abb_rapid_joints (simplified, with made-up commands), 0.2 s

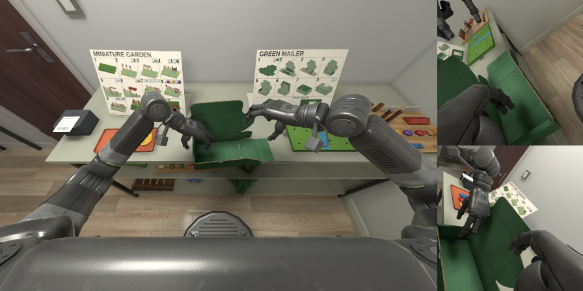R joints 35 59 -30 133 71 -55 5, 393 -137 1007, 21 27 -94, 58 74 34, 83, tips 15 -2 124, 24 96 125, 6 96 125, -10 41 66, -22 39 59. L joints 40 30 -38 111 69 -90 -29, 392 85 896, 0 7 -100, -11 99 7, 61, tips 15 -9 124, 24 -85 126, 6 -85 125, -10 -40 66, -21 -39 60. Torso joints 304. Base. Head 0 55. Camera 78 -1 1382, 55 0 -84, 0 -100 0
T_ROB_R: MoveAbsJ [34.8,59.3,-29.8,132.8,70.6,-55.0,5.2], v10, fine, tool0;
T_ROB_R: g_MoveTo 82.8;
T_ROB_R: Set_thumb [15.1,-2.2,124.1];
T_ROB_R: Set_index [24.1,95.6,125.3];
T_ROB_R: Set_middle [5.8,95.5,125.4];
T_ROB_R: Set_ring [-9.7,40.6,66.4];
T_ROB_R: Set_little [-21.6,39.2,59.2];
T_ROB_L: MoveAbsJ [39.9,30.2,-38.1,111.5,68.8,-89.6,-28.9], v10, fine, tool0;
T_ROB_L: g_MoveTo 60.6;
T_ROB_L: Set_thumb [14.7,-9.0,124.0];
T_ROB_L: Set_index [23.6,-84.7,125.6];
T_ROB_L: Set_middle [6.0,-84.7,125.1];
T_ROB_L: Set_ring [-9.7,-39.7,66.3];
T_ROB_L: Set_little [-21.5,-38.7,59.8];
Set_torso [303.9];
Set_base [0.0,0.0,0.0];
Set_head [0.0,55.0];

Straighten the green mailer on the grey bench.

T_ROB_R: MoveAbsJ [29.5,64.2,-28.7,124.6,89.1,-48.9,-20.1], v300, fine, tool0;
T_ROB_R: g_MoveTo 82.4;
T_ROB_R: Set_thumb [15.2,-2.2,124.2];
T_ROB_R: Set_ring [-9.7,40.6,66.6];
T_ROB_R: Set_little [-21.5,39.2,59.3];
T_ROB_L: MoveAbsJ [38.7,26.3,-39.7,109.3,66.5,-85.7,-29.0], v200, fine, tool0;
T_ROB_L: g_MoveTo 61.6;
T_ROB_L: Set_thumb [14.8,-8.5,124.0];
T_ROB_L: Set_index [23.6,-85.2,125.6];
T_ROB_L: Set_middle [6.0,-85.2,125.1];
T_ROB_L: Set_ring [-9.7,-39.7,66.4];
T_ROB_L: Set_little [-21.3,-38.7,59.9];
